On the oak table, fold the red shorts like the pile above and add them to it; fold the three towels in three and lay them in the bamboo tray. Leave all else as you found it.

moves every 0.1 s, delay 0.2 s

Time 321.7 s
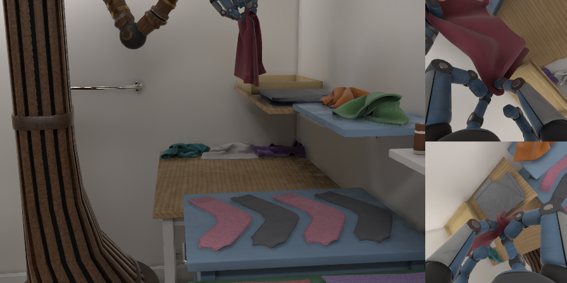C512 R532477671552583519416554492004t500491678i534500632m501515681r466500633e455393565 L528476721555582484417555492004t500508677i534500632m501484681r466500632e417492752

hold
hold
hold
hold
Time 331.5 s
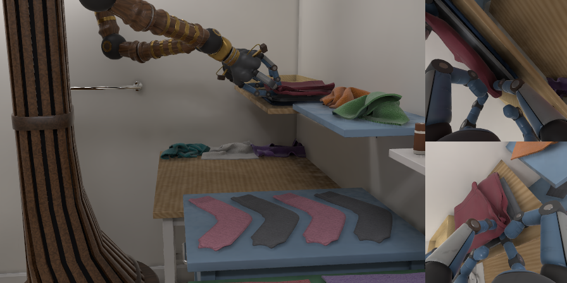C512 R554539662579557525443582495004t500489678i534500632m500512679r466500633e425465579 L549539714582556490443582495026t500504675i534500632m500458679r466500632e395503764

Rt500488501
Rt500488501
Rt500488500
Rt500488500
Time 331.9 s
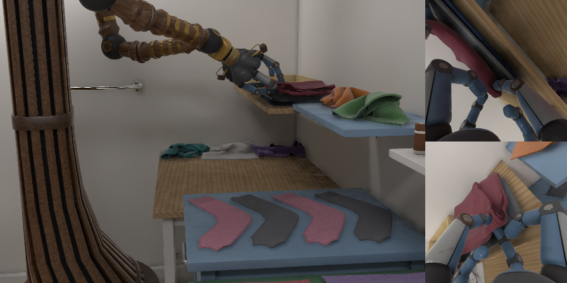C512 R554539662579557525443582495013t500470681i534500632m500502673r466500633e425465579 L549539714582556490443582495027t500504675i534500632m500458679r466500632e395503764

Rt500490499
Rt500495498m500499500
Rt500501497
Rt500504497
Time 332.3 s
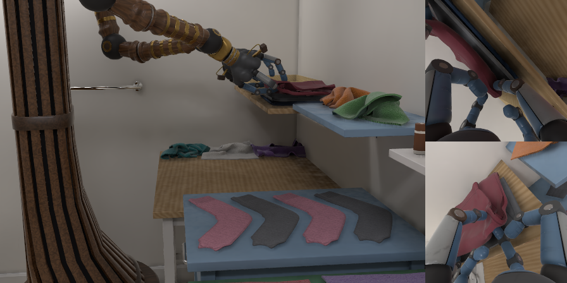C512 R554539662578557525443582495024t500457680i534500632m500501673r466500633e425465579 L549539714582556490443582495027t500504675i534500632m500458679r466500632e395503764

hold
hold
R496499500 L496499501
R492499500 L492499500
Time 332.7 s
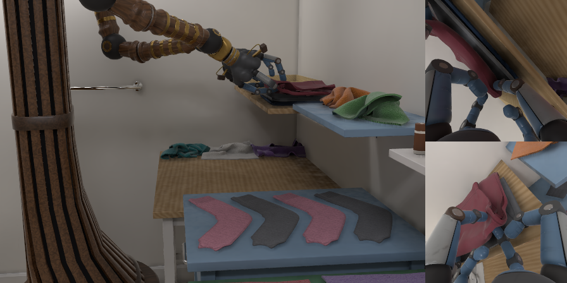C512 R554539662579557525443582495020t500461677i534500632m500501673r466500633e425465579 L549539714582556490443582495027t500504675i534500632m500458679r466500632e395503764

R488498500 L488499500
R486498500 L485499500
R484498499 L484498499
R482498499 L482499499
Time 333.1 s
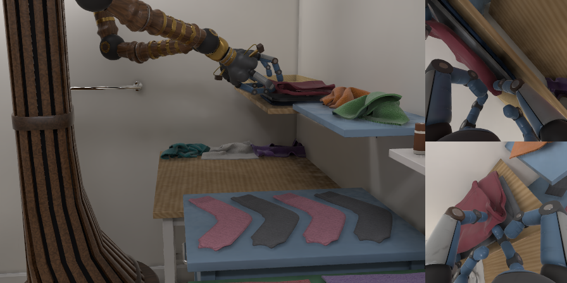C512 R550539662579557525443582494020t500461677i534500632m500501673r466500633e421466578 L545539713582556490443582494027t500504675i534500632m500458679r466500632e392504765

R480497499 L480496498
R477495498e490490491 L477495498
R475491498e496481485 L475491499
R473486498e501474481 L473486499
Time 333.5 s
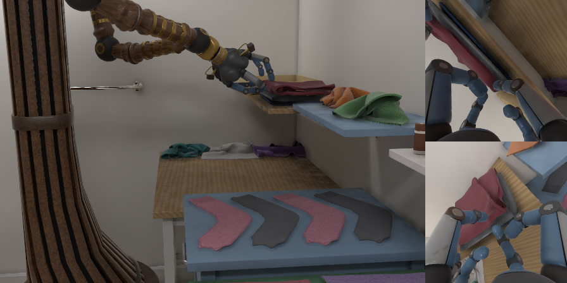C512 R541538661579557525443582495020t500461677i534500632m500500673r466500633e415464576 L536538712582556490443582495027t500504675i534500632m500458679r466500632e386506768

R473480499e505468479 L474480498
R475474499e510462478 L475475498
R480471499e509465482 L480471499
R486472500e503473486 L485471499
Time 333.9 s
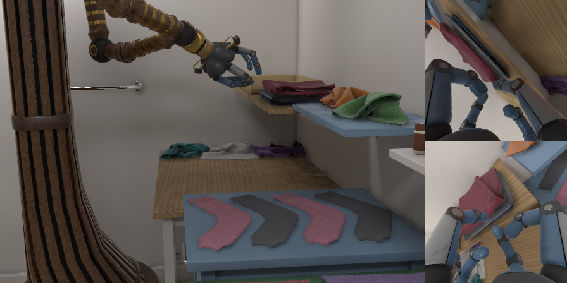C512 R530530660579557524443582495020t500461677i534500632m500500673r466500633e415451567 L525530711582556490443582494027t500504675i534500632m500458679r466500632e379507773

R492480500e501484492 L492479499
R496491501e501493496
Re501498499 L499498501
hold
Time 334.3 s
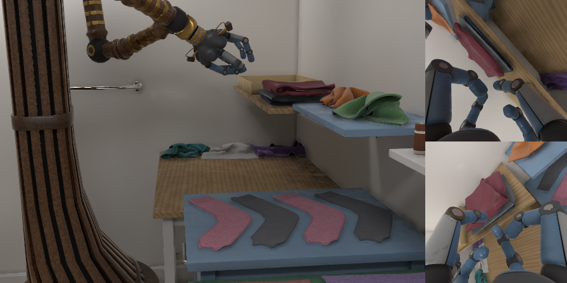C512 R526522659579557525443582494020t500461677i534500632m500500673r466500633e416443563 L521522711582556490443582495027t500504675i534500632m500458679r466500632e378507773

R499499501 L499499501500500500500
R502499501500500502500 L502499501500500503500
R508499501499500506500 L508499501500500506500
R518500501498501509500 L518500503500499509500
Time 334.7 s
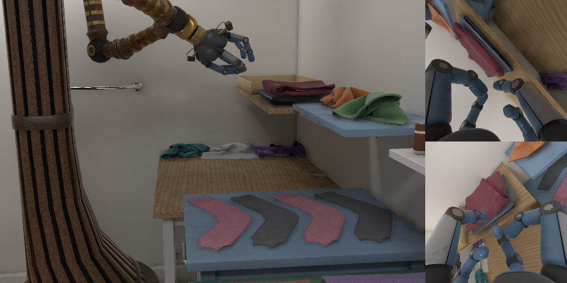C512 R526522659578557525442581495020t500461677i534500632m500500673r466500633e416443563 L522522711582557490442582495027t500504675i534500632m500458679r466500632e378507773

R528502501498501510500 L528502504500499510500
R534503501498500509500 L534502505499499510500
R537502502498500509500 L536502505499499509500
R536502502498501509500e554469516 L536502505500500509500
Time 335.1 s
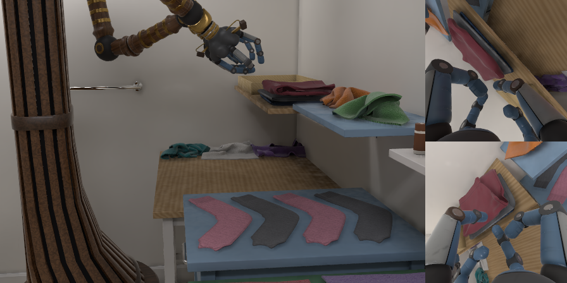C512 R538524659570568523431572493020t500461677i534500632m500500673r466500633e439430564 L533523712573568491431572494027t500504675i534500632m500458679r466500632e392504764

R534502502498501509500e551469519 L534503505500500509500
R528503502498501509500e548468521 L528503504499499509500
R523503502498501509500e543469522 L522503503499499509500
R516505502499500506500 L516505503500500506500
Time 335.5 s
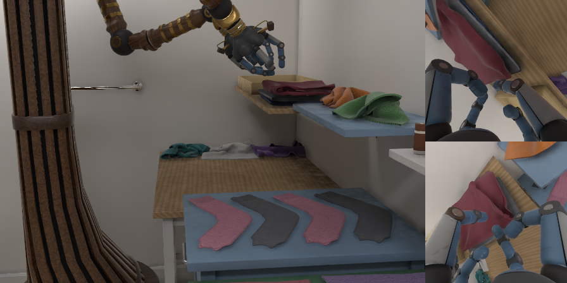C512 R552526660561576521423563493020t500461677i534500632m500500673r466500633e456420570 L547525714564576492423563493027t500504675i534500632m500458679r466500632e406499758

R510508502 L510509502
R506512501 L506513501
R505515501 L504516501
R504517501 L504517502
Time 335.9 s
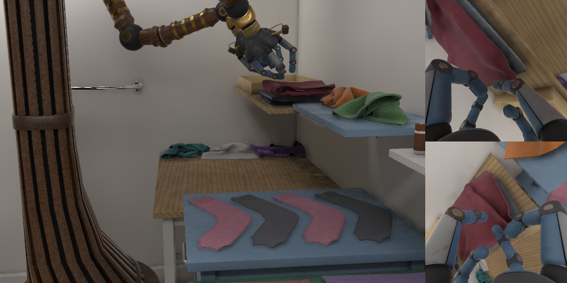C512 R560530660555581520419557492020t500461677i534500632m500500673r466500633e469414577 L555530714558581492418557493027t500504675i534500632m500458679r466500632e416494754

R504517502 L504517502
R503513501 L503514501
R501509501 L501510501
R499504501 L499504501
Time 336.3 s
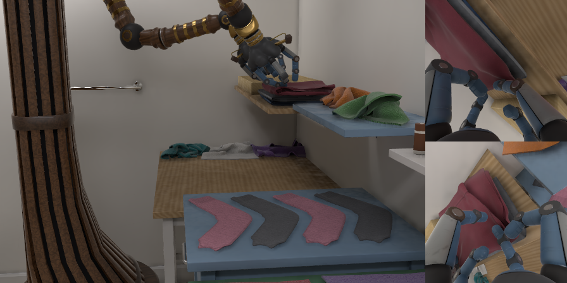C512 R562538660555581520419558492020t500461677i534500632m500500673r466500633e471420580 L557538714558581492419558493026t500504675i534500632m500458679r466500632e417493755

L498501501
hold
hold
R498495501 L498495501
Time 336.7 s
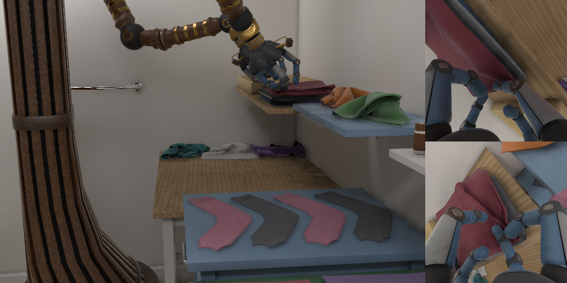C512 R562539661556581520419558492020t500461677i534500632m500500673r466500633e471421580 L557539714558581492419558493026t500503675i534500632m500458679r466500632e417493755

R496490501 L496489501
R492482500 L492481500
R489475500 L489475500e499499494
R487474499 L487473499
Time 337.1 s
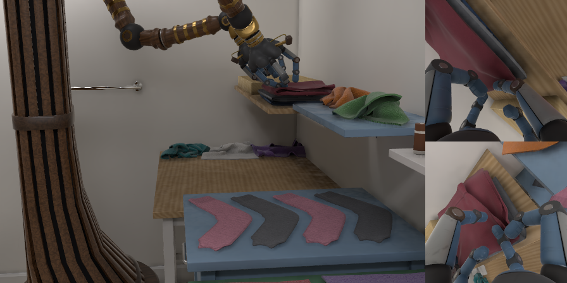C512 R561535661556581520419558492020t500461677i534500632m500500673r466500633e470418579 L556535714558581492419558493026t500504675i534500632m500458679r466500632e416494755

R485476500500500501500 L485475499
R481481499 L481481499
R476486499e487494489 L476486499
R468489498 L469489498
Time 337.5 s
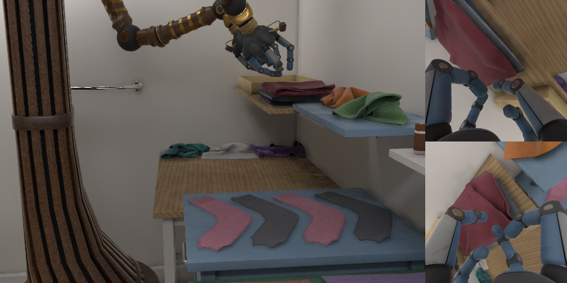C512 R554525660555581519418557493020t500461677i534500632m500500673r466500633e467410574 L549525714558581491419558493026t500504675i534500632m500458679r466500632e413495754

R461490497 L461490497
R458491497 L458491496
R459492498 L459492497
R467494498 L467495497500500501500
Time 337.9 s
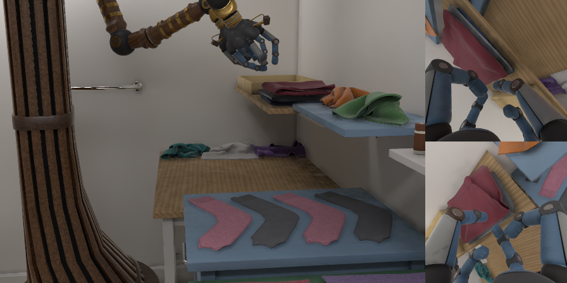C512 R539521658555581519418557493020t500461677i534500632m500500673r466500633e456409567 L534520712559581491419558493026t500504675i534500632m500458679r466500632e403500758

R477497499 L477497499
R488499500 L488499500
hold
hold
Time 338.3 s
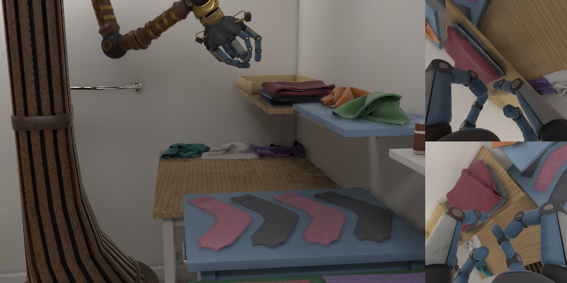C512 R529519657555581519418557493020t500461677i534500632m500500673r466500633e450410564 L523519711558581491419558492026t500504675i534500632m500458679r466500632e396502761

R498499501
hold
hold
L497498501
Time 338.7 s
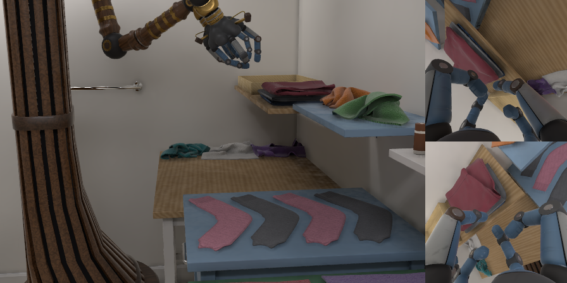C512 R529519657555581519418557492020t500461677i534500632m500500673r466500633e450409564 L524519711558581492418557493026t500504675i534500632m500458679r466500632e396502761

R498499501 L497498501
hold
hold
Lt500503502m500505500
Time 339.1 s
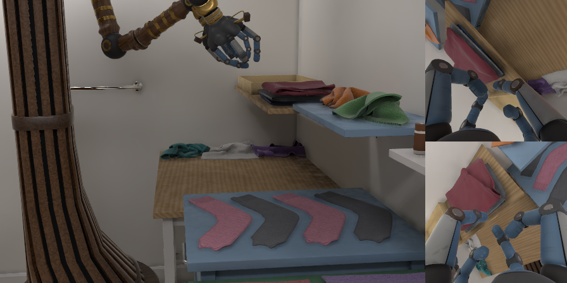C512 R528519657555581519418557492020t500461677i534500632m500500673r466500633e450409564 L523519711558581491418557493026t500504675i534500632m500458679r466500632e396502761

Lt500512503m500507501
Lm500507501
Lt500512503m500508499
Lt500512502m500507499
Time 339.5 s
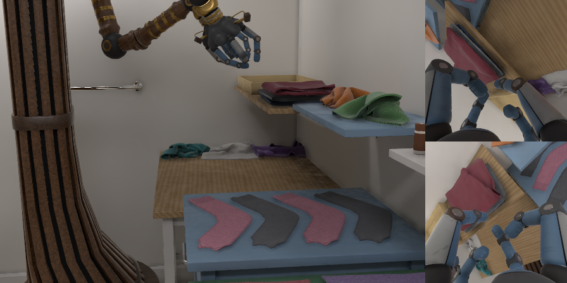C512 R528519657555581519418557492020t500461677i534500632m500500673r466500633e450409564 L523519711558581492418557493030t500513678i534500632m500463680r466500632e396502761

Lt500512502
Lt500512501
Lt500506499
Lt500501498
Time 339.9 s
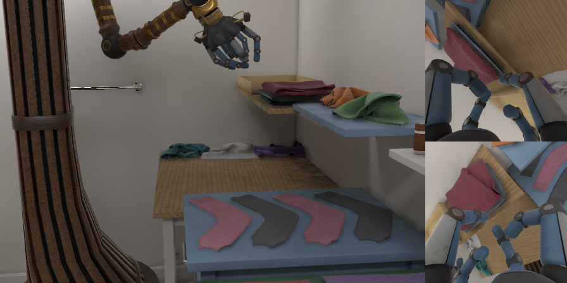C512 R528519657555581519418557492020t500461677i534500632m500500673r466500633e450409564 L523519711558581492418557493038t500527680i534500632m500470679r466500632e396502761

Lt500497497
hold
hold
hold
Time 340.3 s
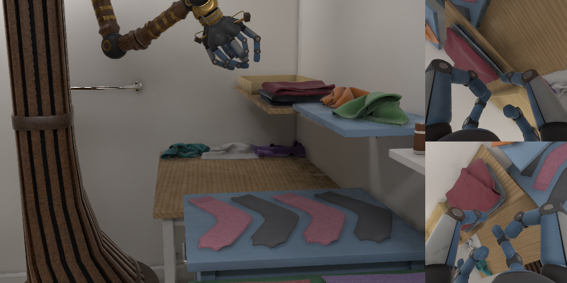C512 R528519657555581519418557492020t500461677i534500632m500500673r466500633e450409564 L523519711558581492418557493037t500527677i534500632m500470679r466500632e396502761

hold
L499500501
hold
L499499501
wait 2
Rt500512500m500507502
Rm500506501
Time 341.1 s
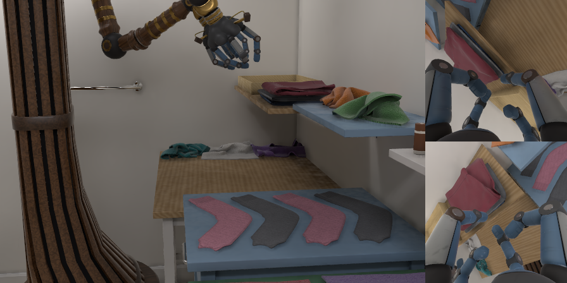C512 R528519657555581519418557492020t500461677i534500632m500500673r466500633e450409564 L523519711558581492418557493037t500527677i534500632m500470679r466500632e396502761

Rm500506501
Rt500502500m500507501
Rm500507501
Rt500501500m500507501
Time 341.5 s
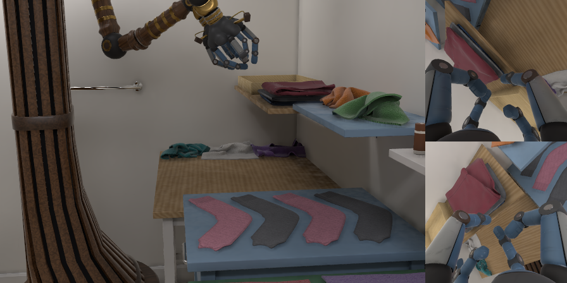C512 R528519657555581519418557492014t500473677i534500632m500506674r466500633e450409564 L523519711558581492418557493037t500527677i534500632m500470679r466500632e396502761

Rt500501500m500507501
Rm500508501
Rm500508502
Rm500510503
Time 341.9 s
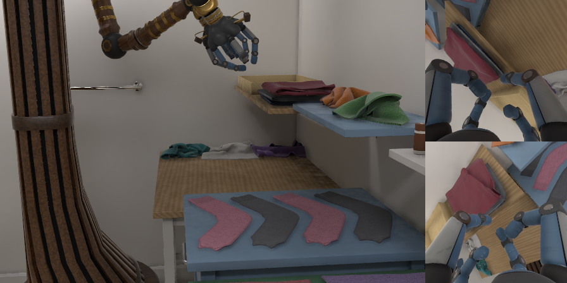C512 R528519657555581519418557492022t500473677i534500632m500514675r466500633e450409564 L523519711558581492418557493037t500527677i534500632m500470679r466500632e396502761

Rm500510503
Rm500509503
hold
hold
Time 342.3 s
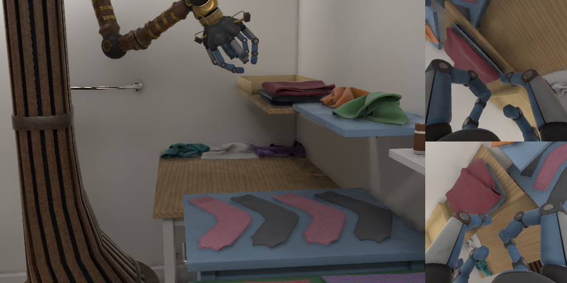C512 R528519657555581519418557492033t500473677i534500632m500525678r466500633e450409564 L523519711558581492418557493037t500527677i534500632m500470679r466500632e396502761

hold
R499499501
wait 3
R498499503503506501500 L496499504497495501500
R497499505506511502500e492520500 L493500508495490502500
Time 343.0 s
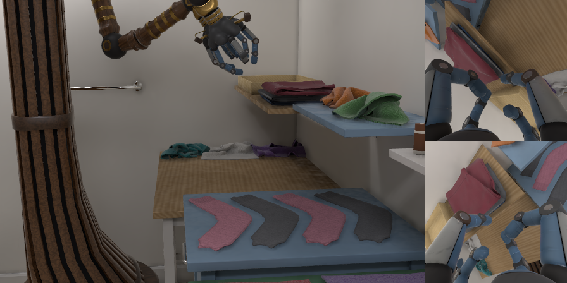C512 R529519657555581519418557492037t500473677i534500632m500529679r466500633e450409564 L523519711558581492418557493037t500527677i534500632m500470679r466500632e396502761

R496499509506513503500e492526501 L489500514494488502500
R495500513506513503500e494527502 L485500519494488502500
R493501517507513503500e496528505 L481501526494488503500
R492501520507513502500 L478502530494489503500
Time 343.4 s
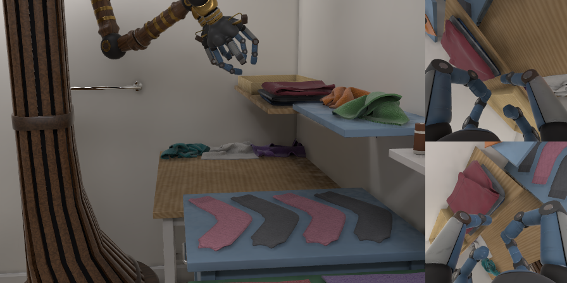C512 R528519660555582517416554510037t500473677i534500632m500529679r466500633e446420564 L520519716557582494419554477037t500527677i534500632m500470679r466500632e393503763

R491501523506513502500 L475502534495489503500
R491502525506513503500 L473502536495488503500
R491502527507512503500 L472503537494488503500
R490503528507512503500 L471503538494489503500
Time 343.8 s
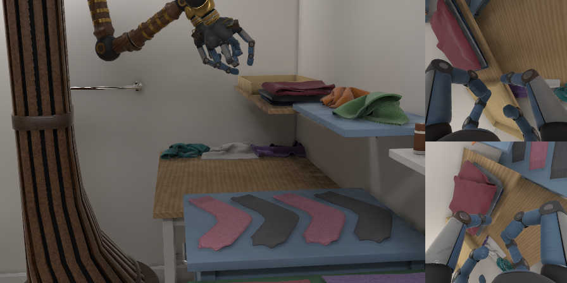C512 R525520669555582515418548532037t500473677i534500632m500529679r466500633e446434568 L511520729554584496423548458037t500527677i534500632m500470679r466500632e384506771

R490503528507513503500 L470503539495489503500
R490503529507513502500 L471503539495488503500
R490503530506513502500e501539525 L473504537494488503500
R491503529506513503500e501538527 L474504535494488503500
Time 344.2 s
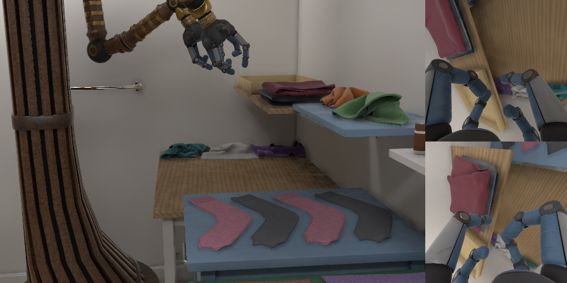C512 R521522680553583514424539552037t500473677i534500632m500529679r466500633e446449576 L498522746551586498430540441037t500527677i534500632m500470679r466500632e372507780

R492503528507513503500e500535527 L476504532495488503500
R492503528507513503500e499533528 L479504528495489502500
R493505528506513502500e499533531 L481505525495489502500
R493506530505513501500e499533534 L481506523495489502500
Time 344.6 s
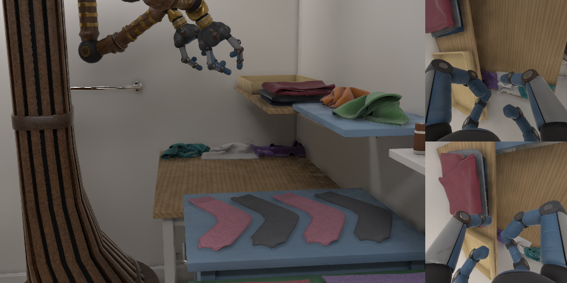C512 R518524693552585512435530570037t500473677i534500632m500529679r466500633e446465588 L488523760548588499440532426037t500527677i534500632m500470679r466500632e362507787

R492507533505512501500e499533537 L481507523495489501500
R492508536505512501500 L481508524495489501500
R492509538505513501500 L481510524495490501500e480496511
R491510540506513501500 L482511524495490501500e479495511
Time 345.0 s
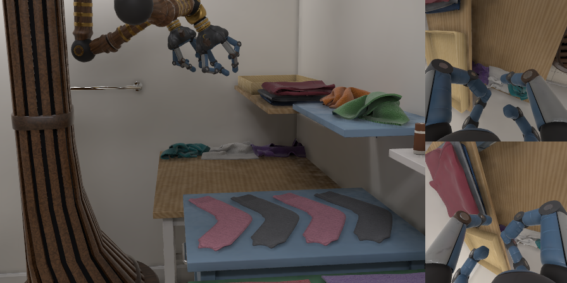C512 R515527706552585510449521583037t500473677i534500632m500529679r466500633e445479604 L480527770546589500453524415037t500527677i534500632m500470679r466500632e352506791

R492511540506513500500 L482512523495489501500
R492511539505513500500 L482511523495489501500
R492511538506513501500e487525548 L483511520496490501500
R492510537506513501500e483522547 L484511518496490501500
